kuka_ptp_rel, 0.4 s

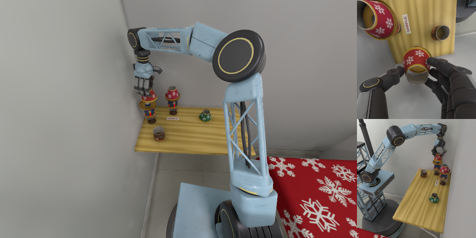R joints -14 38 49 71 -25 80 -114, 615 519 289, -2 6 -100, -99 11 3, 62, tips 0 -42 176, 30 34 178, 0 43 178, -30 33 177. Torso joints 374. Base. Head 10 48. Camera 18 217 724, 66 12 -74, 17 -99 0

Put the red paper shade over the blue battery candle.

PTP_REL {A1 -1.35, A2 0.84, A3 -0.06, A4 -0.49, A5 -0.39, A6 -0.22, A7 0.32}
GRIP(47.3)
